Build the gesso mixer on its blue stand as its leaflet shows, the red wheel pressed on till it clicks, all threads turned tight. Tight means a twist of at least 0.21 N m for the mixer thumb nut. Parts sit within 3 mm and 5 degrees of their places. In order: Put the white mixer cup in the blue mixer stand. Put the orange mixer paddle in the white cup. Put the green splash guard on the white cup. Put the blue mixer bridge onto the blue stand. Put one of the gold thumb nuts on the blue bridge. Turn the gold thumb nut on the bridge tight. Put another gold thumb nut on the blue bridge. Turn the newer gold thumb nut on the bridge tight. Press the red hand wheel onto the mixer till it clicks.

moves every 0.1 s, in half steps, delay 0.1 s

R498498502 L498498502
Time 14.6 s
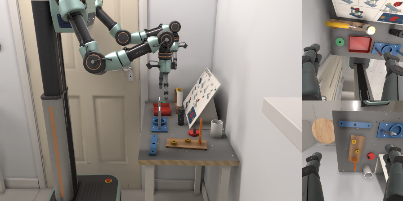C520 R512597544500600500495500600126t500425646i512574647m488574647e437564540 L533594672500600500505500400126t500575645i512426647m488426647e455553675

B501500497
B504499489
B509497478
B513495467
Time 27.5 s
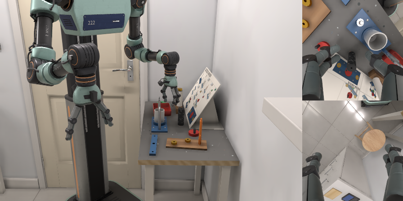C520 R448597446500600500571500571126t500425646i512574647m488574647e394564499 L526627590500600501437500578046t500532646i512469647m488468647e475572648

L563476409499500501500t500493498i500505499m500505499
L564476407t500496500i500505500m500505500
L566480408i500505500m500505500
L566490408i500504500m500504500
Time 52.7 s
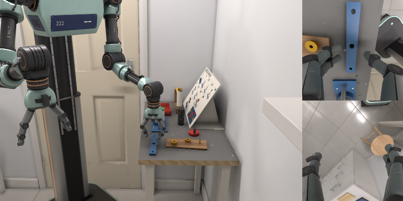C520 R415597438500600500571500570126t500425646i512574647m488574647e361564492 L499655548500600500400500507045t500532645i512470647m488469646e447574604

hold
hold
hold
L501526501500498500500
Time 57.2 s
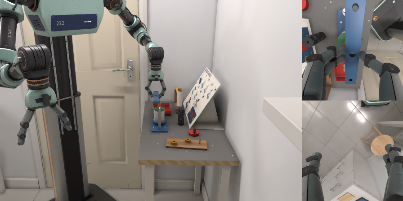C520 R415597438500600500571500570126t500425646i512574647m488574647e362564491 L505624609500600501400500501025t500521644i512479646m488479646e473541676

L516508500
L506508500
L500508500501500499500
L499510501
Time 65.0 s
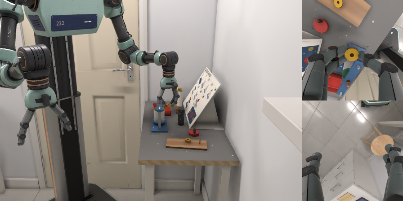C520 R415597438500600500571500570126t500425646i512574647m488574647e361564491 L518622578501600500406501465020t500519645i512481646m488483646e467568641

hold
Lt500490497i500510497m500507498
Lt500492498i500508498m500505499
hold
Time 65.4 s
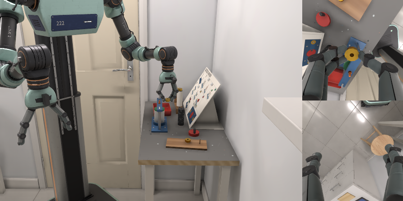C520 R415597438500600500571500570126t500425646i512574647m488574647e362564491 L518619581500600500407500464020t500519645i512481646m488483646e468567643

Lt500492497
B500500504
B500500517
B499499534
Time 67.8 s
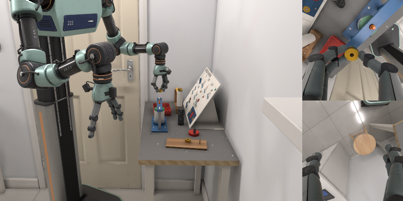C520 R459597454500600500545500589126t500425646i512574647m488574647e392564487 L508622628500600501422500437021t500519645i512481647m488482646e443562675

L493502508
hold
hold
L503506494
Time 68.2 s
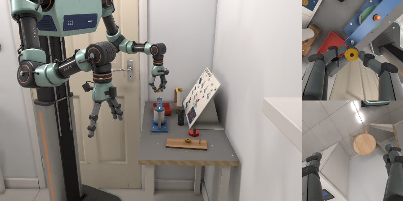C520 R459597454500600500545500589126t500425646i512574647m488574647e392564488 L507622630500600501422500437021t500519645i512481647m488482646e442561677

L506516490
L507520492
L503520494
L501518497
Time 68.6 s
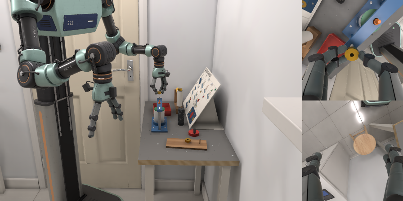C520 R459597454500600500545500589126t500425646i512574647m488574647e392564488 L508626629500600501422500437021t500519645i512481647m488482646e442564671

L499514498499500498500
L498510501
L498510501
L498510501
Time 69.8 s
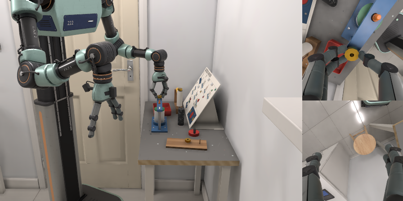C520 R459597454500600500545500589126t500425646i512574647m488574647e392564488 L509631628500600500402500481021t500519645i512481647m488483646e441565670

L498498501500604500500
L498498501500604500500t500491497i500510497m500507497
L498498501500604500500t500492497i500509497m500506497
L498498501500604500500
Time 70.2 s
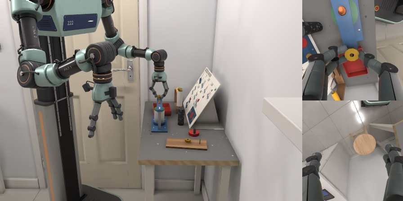C520 R459597454500600500545500589126t500425646i512574647m488574647e392564488 L509631629500600500415500553020t500520645i512481647m488483646e441565670

L498498501500606500500m500505498
L498498501500604500500
L498498501500604500500
L498498501500604500500
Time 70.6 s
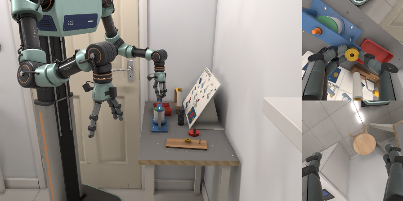C520 R459597454500600500545500589126t500425646i512574647m488574647e392564488 L509631629500600499468501595020t500520645i512481647m488483646e441565670

L498498501500602500500
L497498499502604499500
L497498499502606499500
L498498501500606500500
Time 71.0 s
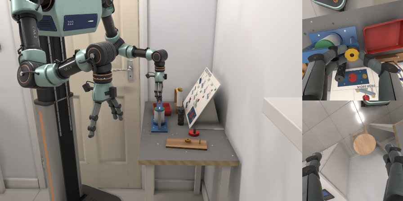C520 R459597454500600500545500589126t500425646i512574647m488574647e392564488 L509631629500600500542500591021t500520645i512481646m488483646e441565670

L498498501500604500500t500490497i500509497m500506498
L498498501500604500500t500489496i500510497m500507498
L497498499500604500500
L497498499500606500500t500491497i500508497m500506498
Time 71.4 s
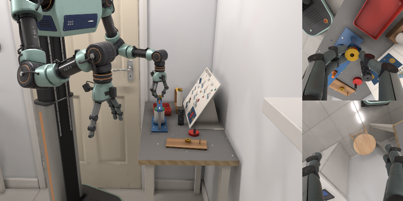C520 R459597454500600500545500589126t500425646i512574647m488574647e392564488 L509631628500600500596500527020t500520645i512481646m488483646e441565669

L497498499500604500500t500497499i500503499m500502499
L497498499500598500500t500501500i500499500m500499500
L498498501500562500500t500502500i500498500m500497500
Lt500503500i500497500m500496500
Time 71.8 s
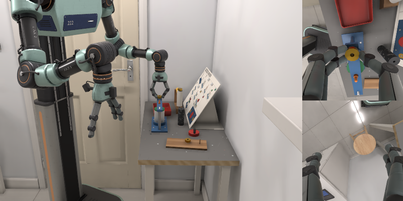C520 R459597454500600500545500589126t500425646i512574647m488574647e392564488 L509631628499600500594501467023t500521645i512480647m488482646e441565669

Lt500504500i500496500m500496500
L498500501499500498500m500497500
Li500497500m500497500
Lm500497501
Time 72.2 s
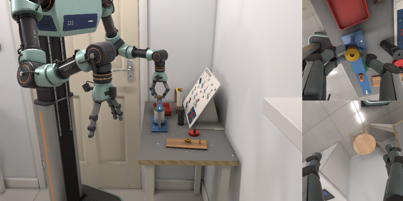C520 R459597454500600500545500589126t500425646i512574647m488574647e392564488 L509631628500600500593500462030t500525645i512477647m488478646e441565669

L498498501500492500500t500501500
L498498501500454500500m500498501
L498498501500412500500
L498498501500390500500
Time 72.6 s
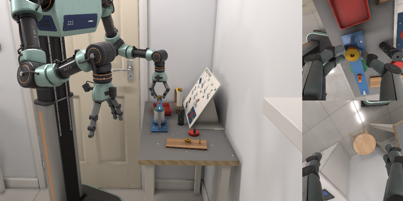C520 R459597454500600500545500589126t500425646i512574647m488574647e392564488 L509631628500600500600500494033t500526645i512475647m488476647e441565669

L498498501500386500500
L498498501500384500500
L498498501500386500500
L497498502500384500500
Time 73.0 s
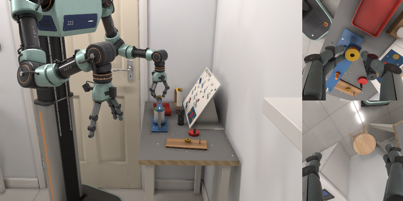C520 R459597454500600500545500589126t500425646i512574647m488574647e392564488 L509631628500600500572500569033t500526645i512475647m488476647e441565669

L497498502500384500500
L497498502500386500500
L498498501500388500500
L497498502500384500500
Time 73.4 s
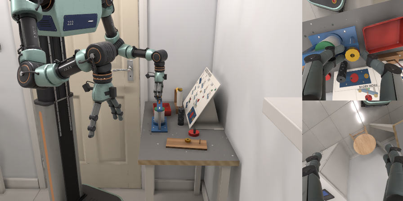C520 R459597454500600500545500589126t500425646i512574647m488574647e392564488 L509631629500600500507500600033t500526645i512475647m488476647e441565669

L498498501500384500500
L497498499500388500500
L497498499499386498500
L496498500499386498500
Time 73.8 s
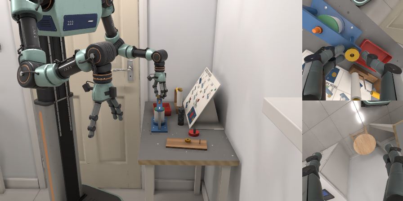C520 R459597454500600500545500589126t500425646i512574647m488574647e392564488 L509631628500600500431500572033t500526645i512475647m488476647e441565670

L496498500500386500500
L497498499500386500500
L499498498500386500500
L499498498500386500500
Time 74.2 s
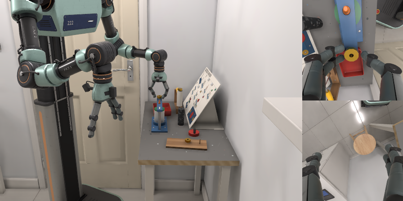C520 R459597454500600500545500589126t500425646i512574647m488574647e392564488 L508631628500600500400500498033t500526645i512475647m488476647e441565669

L499498498500384500500
L500498500500384500500
L500498500500388500500
L500498500500388500500
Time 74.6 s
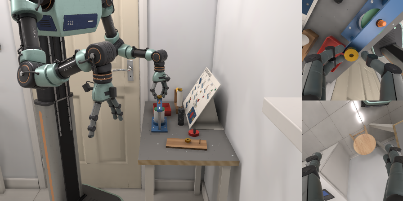C520 R459597454500600500545500589126t500425646i512574647m488574647e392564488 L509631628500600500436500423033t500526645i512475647m488476647e441566669

L500498500499388498500t500498500i500502500m500502500
L498498501500386500500t500497499i500503499m500503499
L498498501500386500500t500497500i500503500m500504500
L500498500500386500500t500496500i500505500m500505500
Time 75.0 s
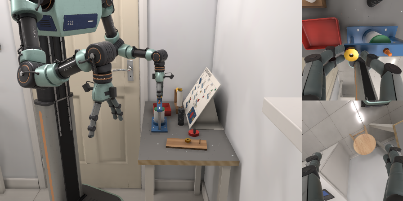C520 R459597454500600500545500589126t500425646i512574647m488574647e392564488 L509631628500600500523500403029t500524645i512477646m488478646e441565669

L501500502500394500500
L498500501500432500500t500496500i500501500m500505500
L498498501502472499500t500496501i500499500m500501500
Lt500499500i500502499m500503499
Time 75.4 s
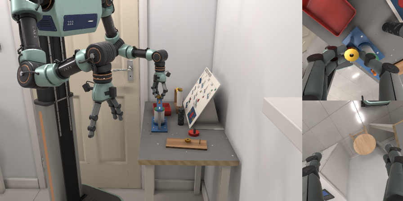C520 R459597454500600500545500589126t500425646i512574647m488574647e392564488 L509631628500600500567500426024t500521645i512480647m488480647e441566669

L498498501500500500500t500494497i500507498m500507497
Lt500489495i500511497m500511496
Lt500487495i500511497m500512496
L498498501500508500500
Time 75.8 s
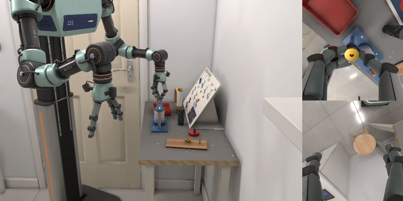C520 R459597454500600500545500589126t500425646i512574647m488574647e392564488 L509631628500600500568500426021t500520645i512482646m488481646e441566669

L497498499500546500500
L497498499500588500500
L497498499500608500500
L497498499500614500500
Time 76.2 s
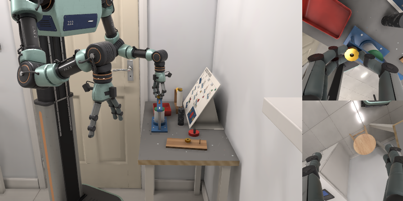C520 R459597454500600500545500589126t500425646i512574647m488574647e392564488 L509631628500600500532501405021t500520645i512482646m488482646e441566668

L497498499500616500500
L497498499500614500500
L496498500498616501500
L497498502498616501500
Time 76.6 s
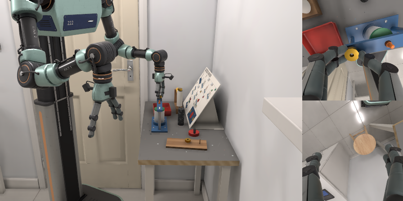C520 R459597454500600500545500589126t500425646i512574647m488574647e392564488 L509631628500600500442500419021t500519645i512482646m488482646e441566669

L498498501500614500500
L498498501500612500500
L497498502500616500500
L498498501498614501500
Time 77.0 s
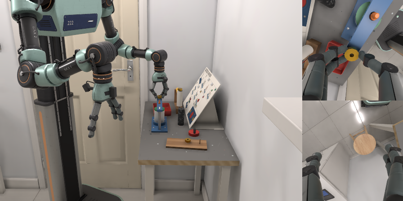C520 R459597454500600500545500589126t500425646i512574647m488574647e392564488 L509631628500600500401500489021t500520645i512482646m488482646e441565669

L498498501500612500500
L498498501500614500500
L498498501500616500500
L498498501500614500500
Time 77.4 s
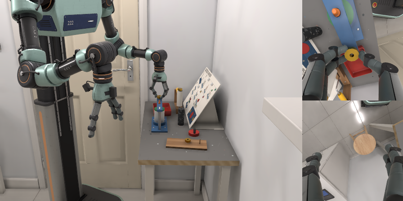C520 R459597454500600500545500589126t500425646i512574647m488574647e392564488 L509631629500600500425500566021t500520645i512482646m488482646e441565670

L498498501500614500500
L498498501500614500500
L500498500500614500500
L500498500500612500500
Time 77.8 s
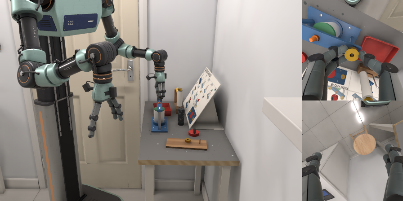C520 R459597454500600500545500589126t500425646i512574647m488574647e392564488 L509632629500600500488500599021t500520645i512482646m488482646e441565670

L500498500500614500500
L500498500500616500500
L499498498502614499500
L499498498502614499500
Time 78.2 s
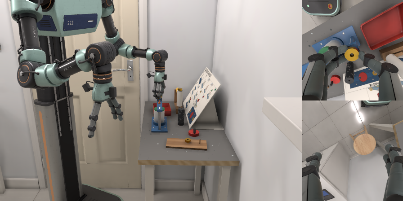C520 R459597454500600500545500589126t500425646i512574647m488574647e392564488 L509632629500600500565501576021t500520645i512482646m488482646e441565669

L499498498500616500500
L497498499500614500500t500490497i500507498m500508498
L497498499500616500500t500497499i500502499m500503499
L497498499500606500500t500501500i500499500m500499500
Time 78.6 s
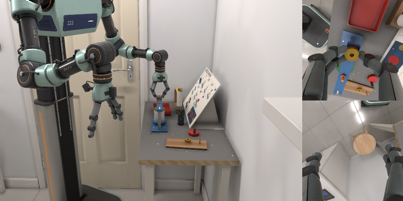C520 R459597454500600500545500589126t500425646i512574647m488574647e392564488 L509632628500600500600500503021t500520645i512482646m488482647e441566669

L498498501500568500500t500502500i500498500m500498500
L498498501500526500500t500503500i500497500m500497500
Lt500504500i500496500m500496500
Li500497500
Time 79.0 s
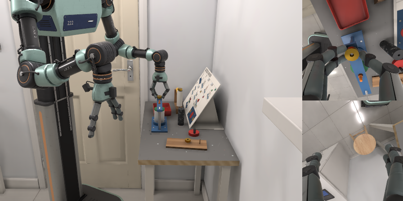C520 R459597454500600500545500589126t500425646i512574647m488574647e392564488 L509631628500600501593501462026t500523645i512479646m488480647e441566668

Li500497500m500496500
L498498501499470498500
L498498501499426498500
L499498503500398500500t500501500i500499500
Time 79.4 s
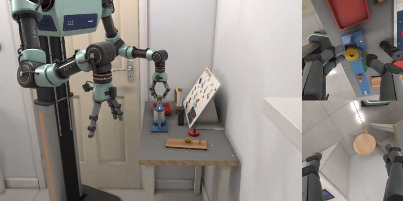C520 R459597454500600500545500589126t500425646i512574647m488574647e392564488 L509631628500600500597500476032t500525645i512476646m488476647e441565669

L499498503500386500500
L498498504500386500500
L497498502500384500500
L497498502500384500500
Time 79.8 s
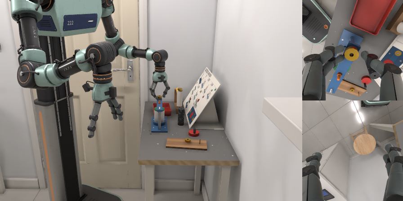C520 R459597454500600500545500589126t500425646i512574647m488574647e392564488 L509631629500600500577500564034t500526645i512475646m488475647e441565669

L497498502500386500500
L497498502500386500500
L496498500500386500500
L496500500500388500500
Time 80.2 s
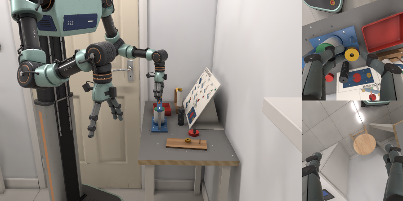C520 R459597454500600500545500589126t500425646i512574647m488574647e392564488 L509631629500600500505500600034t500526645i512475646m488475647e441565670

L496500500500386500500
L497498502499386498500
L497498499499384498500
L497498499500386500500
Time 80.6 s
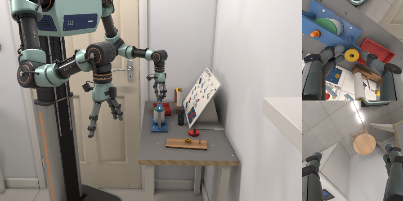C520 R459597454500600500545500589126t500425646i512574647m488574647e392564488 L509631629500600500437500578034t500526645i512475646m488475647e441565670

L497498499500386500500
L497498499500384500500
L497498499500386500500
L499498498500386500500
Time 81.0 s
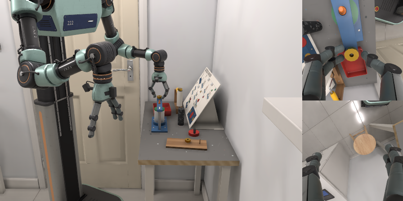C520 R459597454500600500545500589126t500425646i512574647m488574647e392564488 L508631628500600500400500506034t500526645i512475646m488475647e441565669

L499498498500384500500
L499498498500386500500
L499498498500384500500
L500498500499386498500
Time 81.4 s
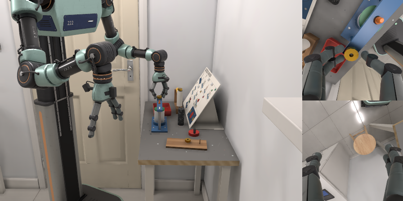C520 R459597454500600500545500589126t500425646i512574647m488574647e392564488 L509631628500600500437500423034t500526645i512475646m488475647e441566669

L500498500499386498500i500501500m500501500
L500498500500384500500t500498500m500502500
L500498500500386500500t500494499i500505499m500505499
L501500502500386500500t500496500i500505500m500505500
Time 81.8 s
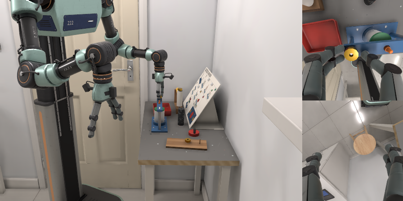C520 R459597454500600500545500589126t500425646i512574647m488574647e392564488 L509631628500600500515500401031t500525645i512476646m488477647e441566669

L499500503500386500500t500496500m500505500
L499498503500414500500t500497501i500504501m500504501
L498498501500458500500t500496500i500504500m500500499
Lt500496500i500505500m500500499
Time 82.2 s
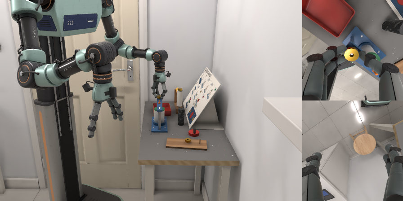C520 R459597454500600500545500589126t500425646i512574647m488574647e392564488 L509631628500600500567500425023t500521645i512480647m488480647e441566669

Lt500497499i500502499m500504499
Lt500493497i500506498m500509498
L497498499500530500500t500494498i500505498m500508499
L497498499500574500500t500493498i500506498m500508498
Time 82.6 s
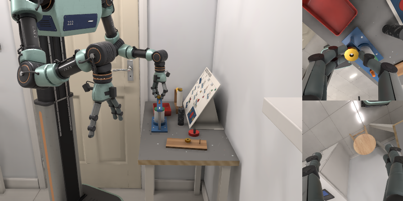C520 R459597454500600500545500589126t500425646i512574647m488574647e392564488 L509632628500600500566500425021t500519645i512481647m488481647e441566669

L497498499500604500500t500492497i500507498m500508498
L497498499500614500500t500491496i500508497
L496498500500612500500t500490496m500509497
L496498500499614498500t500490496i500509497m500510497
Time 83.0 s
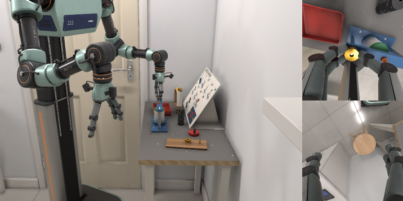C520 R459597454500600500545500589126t500425646i512574647m488574647e392564488 L509632628500600500488500401020t500519645i512482646m488481647e441566668

L496498500499614498500t500488496i500510497m500511497
L497498502500614500500t500488495m500511496
L497498502500616500500i500510496
L497498502500616500500m500511496
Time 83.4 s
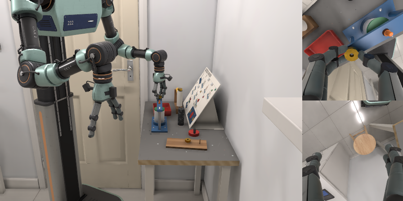C520 R459597454500600500545500589126t500425646i512574647m488574647e392564488 L509632628500600500425500434020t500519645i512482646m488482647e440565669

L498498501500614500500
L498498501500616500500
L498496501500616500500
L498496501500616500500
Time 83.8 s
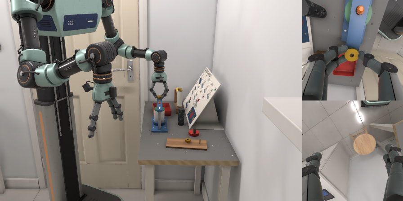C520 R459597454500600500545500589126t500425646i512574647m488574647e392564488 L509632628500600500401500511019t500519645i512483646m488482646e440565669

L498498501500614500500
L498498501500616500500
L498496501500614500500
L498496501500616500500
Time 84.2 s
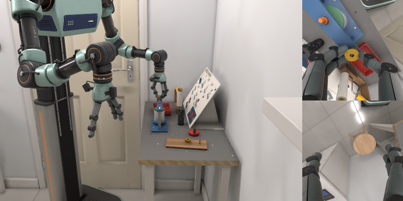C520 R459597454500600500545500589126t500425646i512574647m488574647e392564488 L509632629500600500451500587019t500519645i512483646m488482646e441565670

L498498501500614500500
L500498500500616500500
L500496500500616500500
L500496500500616500500
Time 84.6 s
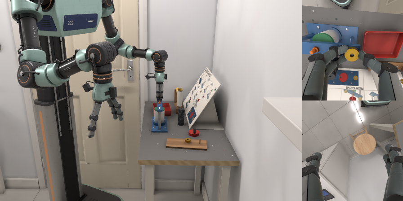C520 R459597454500600500545500589126t500425646i512574647m488574647e392564488 L509632629500600500521500598019t500519645i512483646m488482646e441565670

L500498500502614499500
L500498500502614499500
L499496498500616500500
L499498498500616500500i500509497m500510497
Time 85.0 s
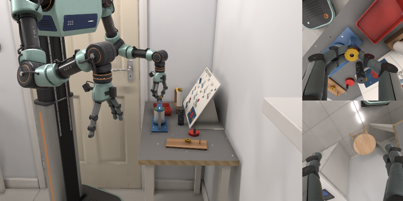C520 R459597454500600500545500589126t500425646i512574647m488574647e392564488 L509632629500600500586500550019t500519645i512482646m488482646e441566669

L499498498500614500500t500494498i500504499m500505499
L499496498500614500500t500501500i500499500m500499500
L497498499500584500500t500502500i500498500m500499500
L497498499499540498500t500503500i500498500m500498500
